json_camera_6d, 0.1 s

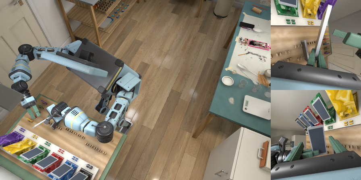R -644 166 1280, 43 90 12, -70 24 67, 86. L -571 181 1330, -61 32 72, -54 -84 -8, 7. Base. Camera 1417, -1 -51 -86
{"right": {"position": [-0.644, 0.166, 1.280], "rotation": [-0.573, 0.370, -0.731, -0.700, 0.244, 0.671], "gripper": 0.086}, "left": {"position": [-0.571, 0.181, 1.330], "rotation": [-0.578, 0.444, -0.685, -0.543, -0.836, -0.083], "gripper": 0.007}, "base": [0.000, 0.000, 0.000]}

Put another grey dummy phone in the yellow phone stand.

{"right": {"position": [-0.644, 0.166, 1.280], "rotation": [-0.573, 0.370, -0.731, -0.700, 0.244, 0.671], "gripper": 0.086}, "left": {"position": [-0.578, 0.185, 1.319], "rotation": [-0.567, 0.391, -0.725, -0.455, -0.882, -0.120], "gripper": 0.000}, "base": [0.000, 0.000, 0.000]}
